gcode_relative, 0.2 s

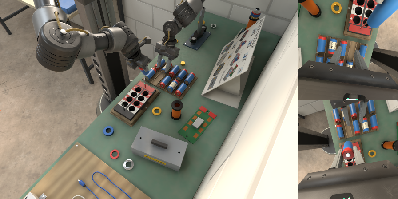R 360 -90 992, -6 37 -93, 99 16 0, 31. L 384 24 927, 5 -35 -94, -99 -16 1, 40. Base. Camera 894 -529 1708, -43 38 -82, 70 71 -4

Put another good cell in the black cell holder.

T1 G91 G1 X-5.7 Y-11.2 Z-1.0 A-7.6 B-1.4 C0.0 S0.0
T2 G91 G1 X6.3 Y5.5 Z-21.9 A7.9 B1.4 C0.1 S39.9
